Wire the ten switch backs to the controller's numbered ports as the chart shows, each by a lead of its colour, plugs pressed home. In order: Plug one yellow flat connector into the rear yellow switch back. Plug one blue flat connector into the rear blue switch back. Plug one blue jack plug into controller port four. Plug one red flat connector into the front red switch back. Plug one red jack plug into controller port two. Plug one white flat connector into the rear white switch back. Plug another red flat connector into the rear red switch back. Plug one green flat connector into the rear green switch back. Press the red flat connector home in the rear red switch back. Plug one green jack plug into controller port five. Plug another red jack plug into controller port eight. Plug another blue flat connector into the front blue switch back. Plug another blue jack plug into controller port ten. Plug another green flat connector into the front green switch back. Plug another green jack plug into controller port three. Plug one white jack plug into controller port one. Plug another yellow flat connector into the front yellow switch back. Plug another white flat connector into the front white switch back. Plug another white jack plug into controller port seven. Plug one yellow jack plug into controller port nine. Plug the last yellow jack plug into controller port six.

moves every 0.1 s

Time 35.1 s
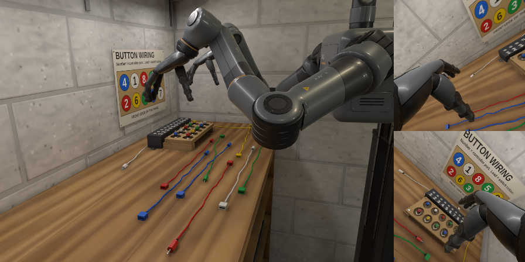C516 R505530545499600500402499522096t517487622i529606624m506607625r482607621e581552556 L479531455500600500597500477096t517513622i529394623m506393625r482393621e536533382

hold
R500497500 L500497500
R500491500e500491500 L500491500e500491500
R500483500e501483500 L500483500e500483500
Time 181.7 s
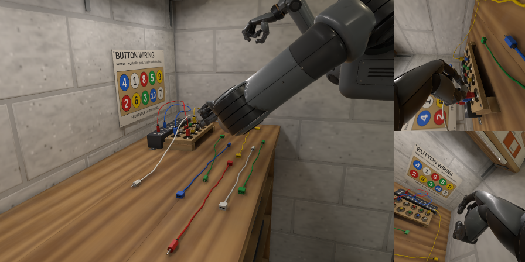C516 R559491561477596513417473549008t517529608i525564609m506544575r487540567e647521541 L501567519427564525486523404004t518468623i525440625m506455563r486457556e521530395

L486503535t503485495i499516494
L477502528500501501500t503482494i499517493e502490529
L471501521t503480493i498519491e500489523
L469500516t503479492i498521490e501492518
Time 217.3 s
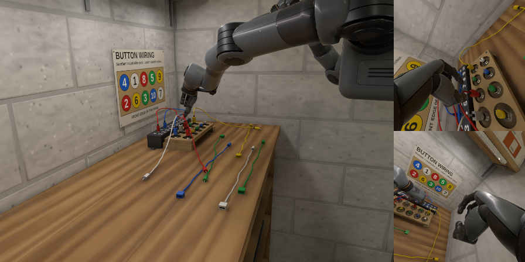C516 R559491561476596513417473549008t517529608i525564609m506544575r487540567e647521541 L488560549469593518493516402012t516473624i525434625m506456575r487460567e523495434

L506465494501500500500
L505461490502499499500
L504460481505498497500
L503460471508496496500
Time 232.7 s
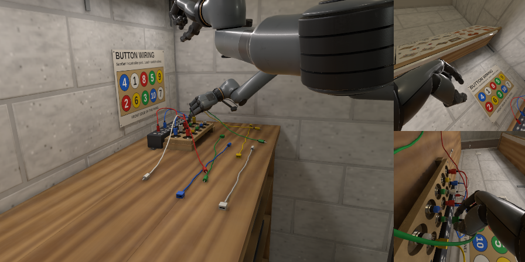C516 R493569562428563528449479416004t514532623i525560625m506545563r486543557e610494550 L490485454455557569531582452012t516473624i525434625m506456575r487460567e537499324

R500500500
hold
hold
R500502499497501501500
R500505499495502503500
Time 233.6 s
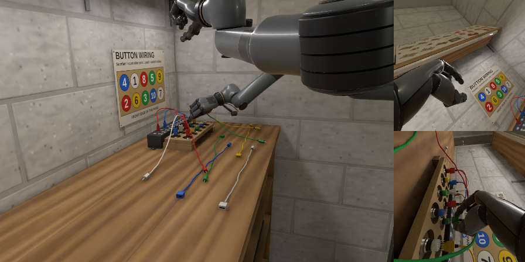C516 R493572561426562526447470421004t514532623i525560625m506545563r486543557e611499549 L490485454455557569531582452012t516473624i525434625m506456575r487460567e537499324

R500502500498500502500
R500503501497500502500
R499503500496500502500
R499503501496500502500
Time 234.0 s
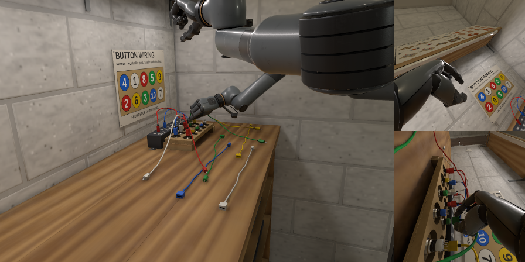C516 R493573561424561523448465422003t514532623i525560625m506545563r486543557e610501548 L490484454455557569531582452012t516473624i525434625m506456575r487460567e537499324

R499503501497500503500t503513496i499488496
R498504501497500502500t504515495i499485494
R498504500497500501500t504517494i499483493
R499504500498500501500t505518494i498481492
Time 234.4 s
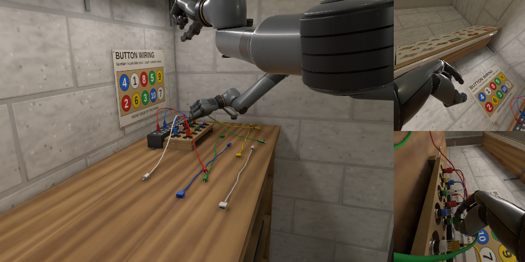C516 R493573561422560521449460424002t512534623i525560625m506545563r486543557e609503548 L490484453455557569531582452012t516473624i525434625m506456575r487460567e537499324

Rt506520493i498479491
Rt507520493
R499503501
Rt508520493
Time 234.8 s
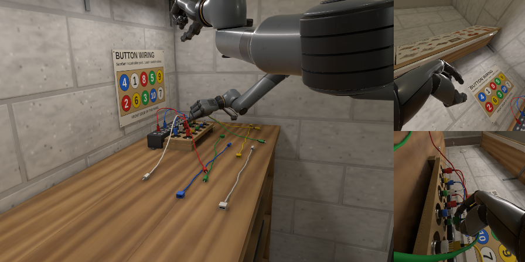C516 R493573561422559520450459424001t511534622i525559624m506545563r486543557e609503547 L490484453455557569531582452012t516473624i525434625m506456575r487460567e537499324

R499503501499500500500
R499504501496500501500
R498506502493500501500
R498508502493500500500
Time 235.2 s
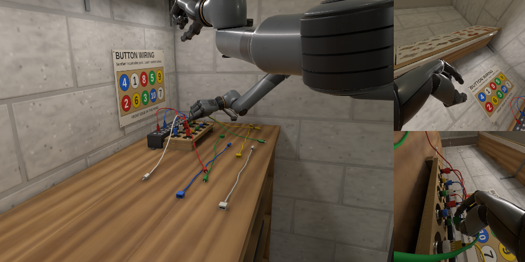C516 R493573561421559518450455426001t511535622i525559624m506545563r486543557e608504547 L490484453455557569531582452012t516473624i525434625m506456575r487460567e537499324

R498509502495500499500t509519494
R498510502497501499500
R497511501498501500500
R497511501498500499500t510518494
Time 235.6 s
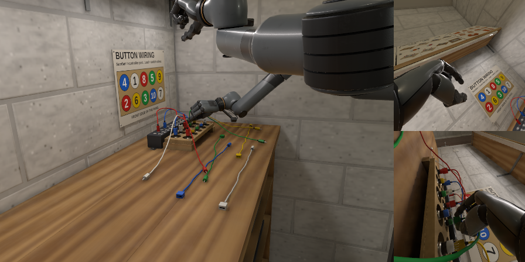C516 R493574562420559514450450429000t510536622i525560625m506545563r486543557e607506546 L490484453455557569531582452012t516473624i525434625m506456575r487460567e537499324

R497512502
R496510502498500499500
R496509502496500499500
R495509502495500498500t511518494
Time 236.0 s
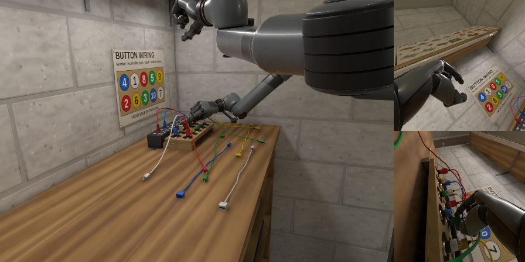C516 R493575562420560511451447431000t511536622i525560625m506545563r486543557e605507545 L491484453455557569531582452012t516473624i525434625m506456575r487460567e537499324

R494510502496500497500t508519494
R494509502499500496500
R494508502502500495500
R495507501504500496500
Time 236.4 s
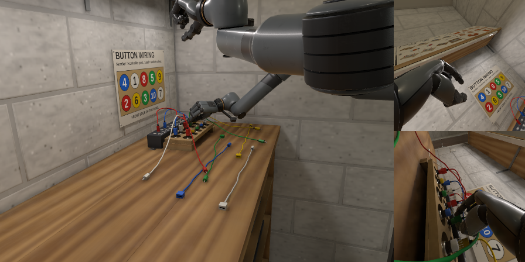C516 R492576562423563510449448432000t510536622i525560625m506545563r486543557e604507544 L490484453455557569531582452012t516473624i525434625m506456575r487460567e537499324

R497507501504500498500
R499505500503500502500
R500502500502501504500
R501500499502501505500
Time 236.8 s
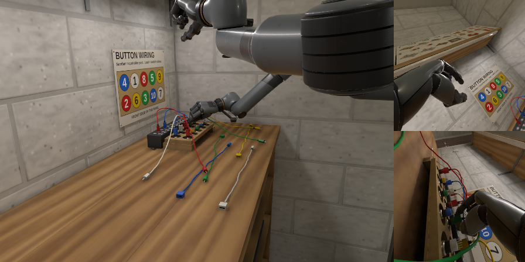C516 R492576562422561513450450430000t510536622i525559625m506545563r486543557e606506545 L490484453455557569531582452012t516473624i525434625m506456575r487460567e537499324

R502497499503500504500
R502497500503500502500
Rt508518494i498481492 L501500500
Rt508520493i498479491
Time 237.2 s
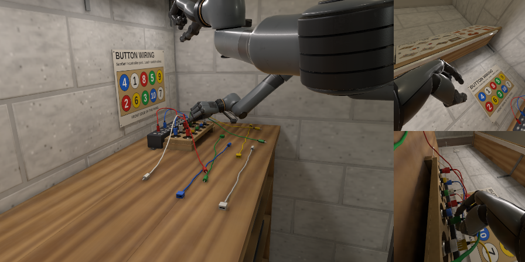C516 R492575562420557515451451428001t510535622i525559625m506545563r486543557e608507546 L489485454455557569531582452012t516473624i525434625m506456575r487460567e537499324

hold
R501499500 B500500500
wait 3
Rt508519493i498480491
Rt504509498i499490497
Rt500499500i500501500
hold
Rt500499500i500501500
Rt500498500i500501500
Rt500497500i500503500
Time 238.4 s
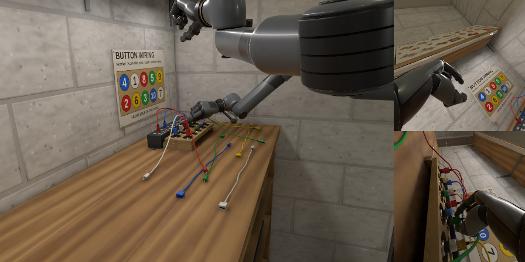C516 R493575562419557515451450428004t510532623i525561625m506545563r486543557e608507546 L490485453455557569531582452012t516473624i525434625m506456575r487460567e537499324

Rt503495500i500505499m500499505r500498504
Rt505496501m500500506r500499505
Rt505497501m500500506r500499505
Rt504499501m500500506r500499505
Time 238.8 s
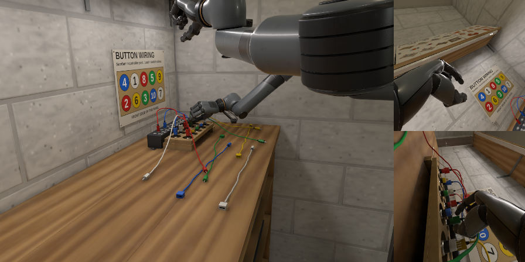C516 R493575562419557515451450428012t514527623i525566624m506545569r487542561e608507546 L490485454455557569531582452012t516473624i525434625m506456575r487460567e537500324

Rm500499505r500499504
Rt501500500m500499504r500499504
R501499500m500500502
R503496500
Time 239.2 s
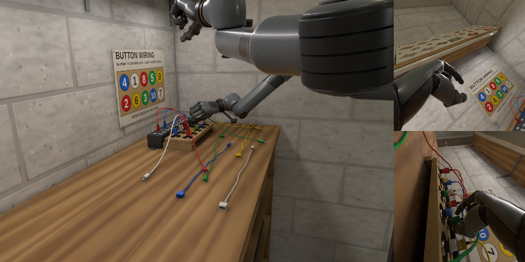C516 R493575562419557515451450428012t516527624i525567624m506544574r487540566e608507546 L490485454455557569531582452012t516473624i525434625m506456575r487460567e537500324

R507493499
R510491498
R512487497500500498500
R513481495500499495500
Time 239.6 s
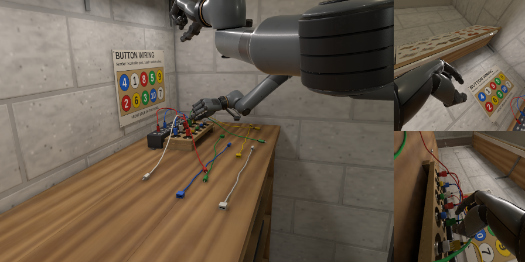C516 R497571561420558515451451428012t516527624i525567624m506544575r487540567e614503549 L490485454455557569531582452012t516473624i525434625m506456575r487460567e537500324

R512477493501497490500
R509475491502496486500
R502478487502496482500
R496486483501496478500 L499500500
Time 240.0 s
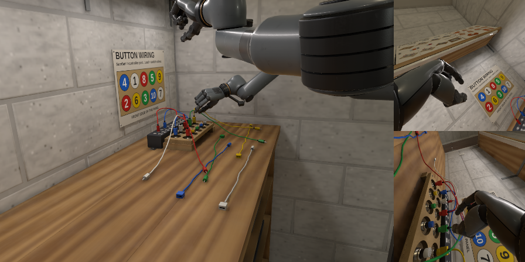C516 R501562557432573513445463425012t516527624i525567624m506544575r487540567e617488552 L490485454455557569531582452012t516473624i525434625m506456575r487460567e537500324

R489495482501495477500 L499500500
R483504482502495477500
R481509484502496480500
R480511489502497485500
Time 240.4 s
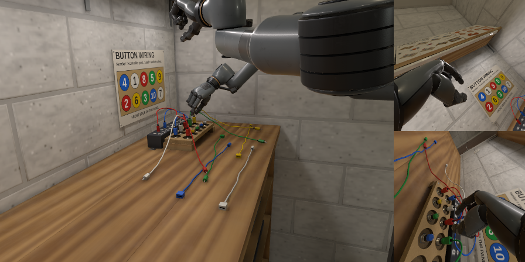C516 R496564549459590512442484420012t516527624i525567624m506544575r487540567e599476547 L489485454455557569531582452012t516473624i525434625m506456575r487460567e537500324

R482511495501498490500
R484510500500499495500e477515488
R487508504500500498500e487518493
R490506504e491516495
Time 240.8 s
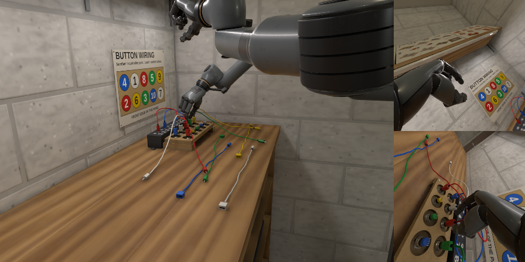C516 R489568549468594512442491419012t516527624i525567624m506544575r487540567e588481541 L489485453455557569531582452012t516473624i525434625m506456575r487460567e537500324

R492503503
R495502502
hold
hold
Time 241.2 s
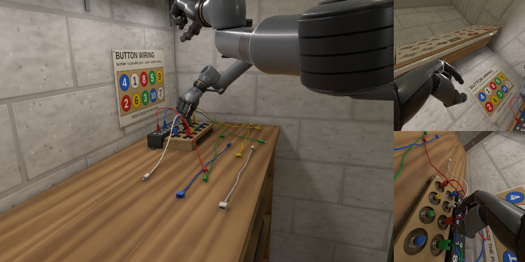C516 R487569550468594513442491419012t516527624i525567624m506544575r487540567e586484540 L490485454455557569531582452012t516473624i525434625m506456575r487460567e537499324

hold
Rt501504500i500499501
R500500500t501505500i500497501
Rt500505500i499496500
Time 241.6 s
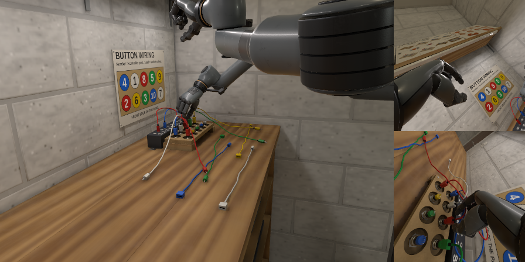C516 R487569550468594513442491419010t517529624i525566625m506544575r487540567e586484540 L490485454455557569531582452012t516473624i525434625m506456575r487460567e537499324

Rt500504500i499494500
Rt500503499i500496499
Rt501510497i499489496m500500498r500500498
Rt500502499i500496499m500499500r500499500
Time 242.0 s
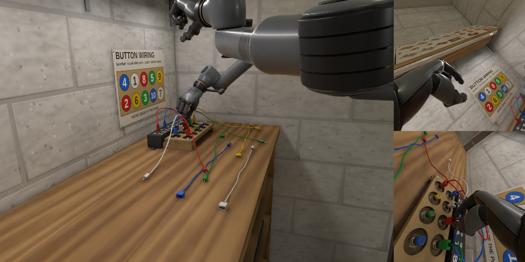C516 R487569550468594513442491419000t517536623i525558624m506544574r487540566e586484540 L490485454455557569531582452012t516473624i525434625m506456575r487460567e537500324

Rt500507498i499492498m500500498r500500498
Rt501512496i499487495m500500497r500500497
Rt502515494i499485493m500500497
Rt501512496i499488495m500500497r500500497
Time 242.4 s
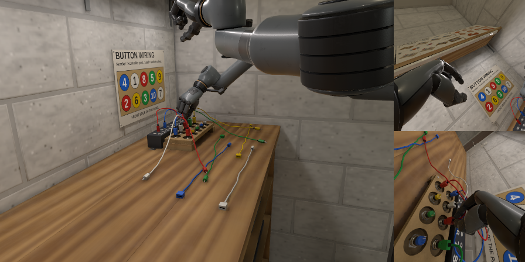C516 R487569550468594513442491419000t517540621i524553623m506544571r487540563e586484540 L490485454455557569531582452012t516473624i525434625m506456575r487460567e537500324

Rt501507498i500493497m500500497r500500497
Rt500502500i500498500m500500497
Rt500501500i500499500m500500497r500501498
Ri500498500r500501498
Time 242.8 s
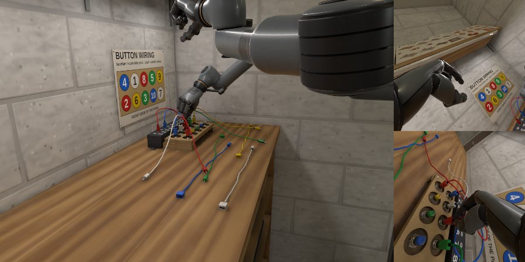C516 R487569550468594513442491419000t517540622i524553623m506544568r487540560e586484540 L490485454455557569531582452012t516473624i525434625m506456575r487460567e537499324

R500500500499501501500t500500501i500499500r500501499
R500500501494505503500t500499500i500501500m500500501
R501501503488509504500t500499500m500500502r500500502
R501501503486510505500i500501500m500500503r500500503
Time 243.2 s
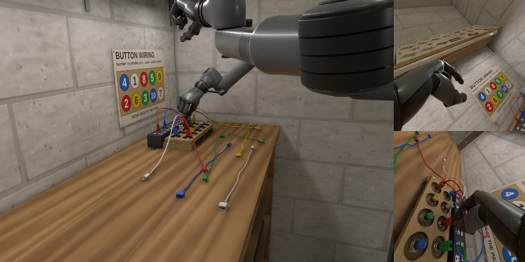C516 R487569550466594509438485423000t516538623i524554624m506544567r487541559e588486541 L490485453455557569531582452012t516473624i525434625m506456575r487460567e537499324

R500501503487509505500t500499501i500500501m500500503r500499503
R500505503491506504500i500501501m500500503r500499503
R501509502495502504500t500496501i500504501m500500505r500499505
R501511500497501503500i500504500
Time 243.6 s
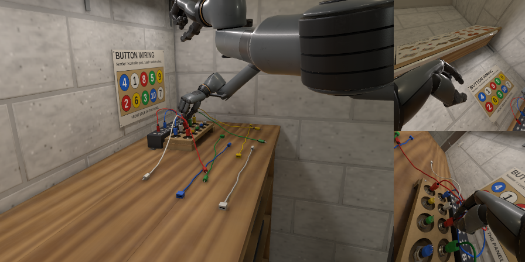C516 R486570551460592497432468434000t516537623i524556625m506544571r487540563e591492542 L490485454455557569531582452012t516473624i525434625m506456575r487460567e537499324

R500507500498500502500i500504500
Rt501496501i500501500
R499505499t501495501
Rt501494501
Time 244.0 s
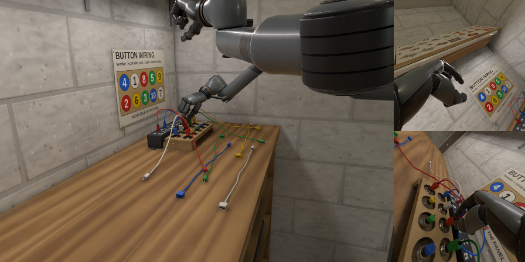C516 R487571551457590495433465435000t516537623i525559625m506544575r487540567e592493542 L490484454455557569531582452012t516473624i525434625m506456575r487460567e537500324

R499501500500500500500
Rt501494502
Rt501494502
hold
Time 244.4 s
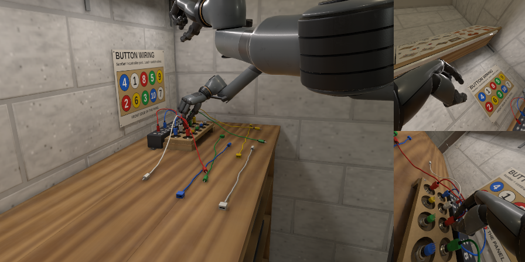C516 R486571551457590495433465435004t517531624i525559625m506544575r487540567e592493542 L490485454455557569531582452012t516473624i525434625m506456575r487460567e537500324

Rt500499500i500499500
Rt500503499
Rt499504499
Rt500498499i501507500
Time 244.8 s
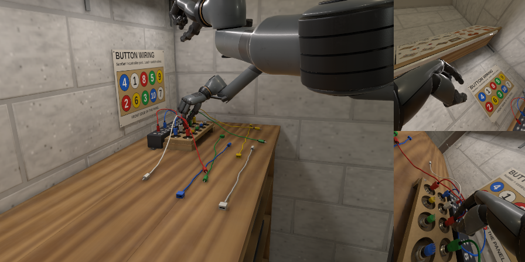C516 R486571551457590495433465435004t517531624i525558625m506544575r487540567e592493542 L490485454455557569531582452012t516473624i525434625m506456575r487460567e537499324

Rt500493499i501511500
Rt500492499i501512500
Rt500496500i501509500
hold
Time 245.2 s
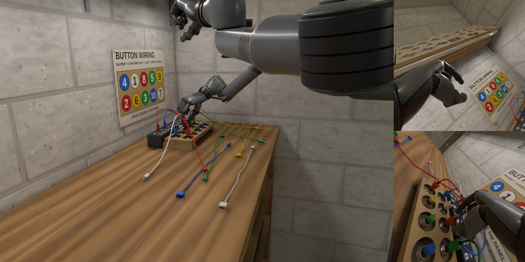C516 R486571551457590495433465435016t517524623i526570625m506544575r487540567e592493542 L490485454455557569531582452012t516473624i525434625m506456575r487460567e537499324

hold
Rt500501500
Ri500500501
hold
Ri500499500
R500500500501500501500i500498500
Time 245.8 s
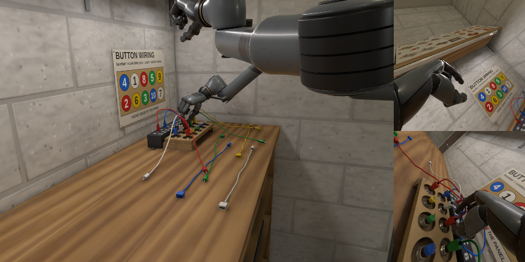C516 R486571551457590495433465435016t517525623i526571625m506544575r487540567e592493542 L490485454455557569531582452012t516473624i525434625m506456575r487460567e537499324

R501500499504499502500
R502502498508499504500i500498500
R502503497512498507500
R503504496516497511500
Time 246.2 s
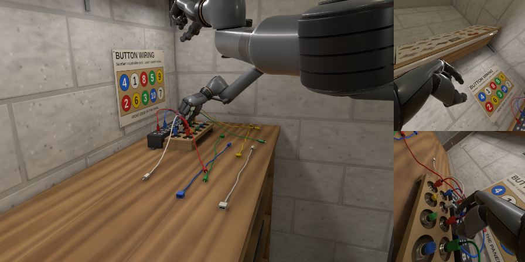C516 R487572550453588502435467431015t517525623i525568625m506544575r487540567e596493544 L489485454455557569531582452012t516473624i525434625m506456575r487460567e537500324

R503505495519496515500
R503505496519496515500
R503505497518497514500
R502504498514497511500
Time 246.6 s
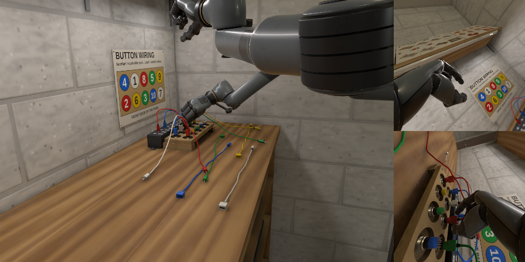C516 R487573549433571523447476419014t517525623i525568625m506544575r487540567e607502547 L490485454455557569531582452012t516473624i525434625m506456575r487460567e537499324

R501503499508498508500m500500501
R500502499504499505500
hold
hold
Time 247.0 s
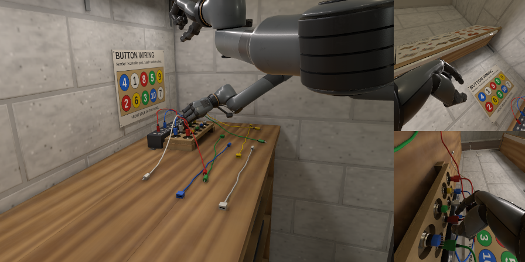C516 R487574549427563527450479416014t517525623i525568625m506544575r487540567e610508546 L490485454455557569531582452012t516473624i525434625m506456575r487460567e537499324

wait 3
R501501500
hold
Rm500501500
hold
hold
Rt500504500i499494500
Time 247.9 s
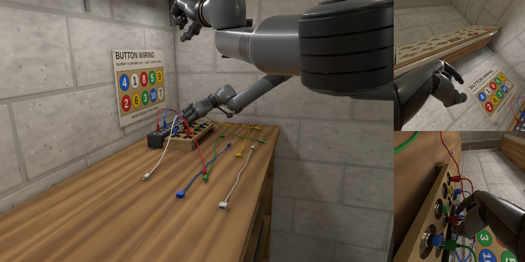C516 R487574549427563527450478416015t517525623i525568625m506544575r487540567e610508546 L490485454455557569531582452012t516473624i525434625m506456575r487460567e537500324

Rm500499500
Rt500504500i499494500
Rt500503500i499494499
Rt500503500i499494499
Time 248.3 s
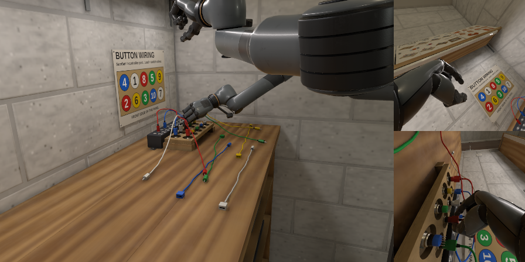C516 R487574549427563527450478416007t517529623i525562625m506544575r487540567e610508546 L490485454455557569531582452012t516473624i525434625m506456575r487460567e537500324

Rt500504500i500499500
Rt500507498i499492497m500500499r500500499
Rt502516495i499483493m500500497r500500497
Rt503522492i498476490
Rm500500497r500500497
